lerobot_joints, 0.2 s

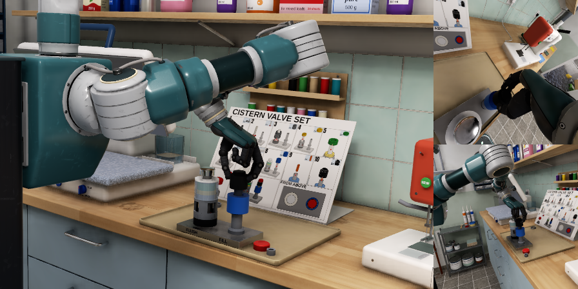R joints 111 29 -113 115 -101 101 -35, 488 -104 164, 2 1 -100, 47 -88 0, 34, tips 16 22 124, 25 70 125, 6 72 125, -10 41 59, -21 40 53. Torso joints 758. Base. Camera -619 -880 469, 78 60 -17, 61 -79 4
{"j1.pos": 110.7, "j2.pos": 29.4, "j3.pos": -113.3, "j4.pos": 115.3, "j5.pos": -101.4, "j6.pos": 100.7, "j7.pos": -35.5, "grip.pos": 35, "thumb_x.pos": 15.6, "thumb_y.pos": 22.3, "thumb_z.pos": 124.3, "index_x.pos": 24.6, "index_y.pos": 70.3, "index_z.pos": 124.9, "middle_x.pos": 5.7, "middle_y.pos": 71.7, "middle_z.pos": 124.8, "ring_x.pos": -10.0, "ring_y.pos": 40.7, "ring_z.pos": 58.5, "little_x.pos": -21.4, "little_y.pos": 40.2, "little_z.pos": 53.3, "t1.pos": 758.5, "forward.pos": 0.0, "left.pos": 0.0, "turn_left.pos": 0.0}

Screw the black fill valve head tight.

{"j1.pos": 113.6, "j2.pos": 23.8, "j3.pos": -118.0, "j4.pos": 107.0, "j5.pos": -87.4, "j6.pos": 101.5, "j7.pos": -20.8, "grip.pos": 20, "thumb_x.pos": 17.6, "thumb_y.pos": 50.6, "thumb_z.pos": 115.3, "index_x.pos": 22.3, "index_y.pos": 55.8, "index_z.pos": 121.1, "middle_x.pos": 5.4, "middle_y.pos": 57.2, "middle_z.pos": 120.0, "ring_x.pos": -9.6, "ring_y.pos": 41.6, "ring_z.pos": 57.1, "little_x.pos": -21.2, "little_y.pos": 40.9, "little_z.pos": 52.4, "t1.pos": 758.4, "forward.pos": -0.2, "left.pos": 0.0, "turn_left.pos": 0.0}
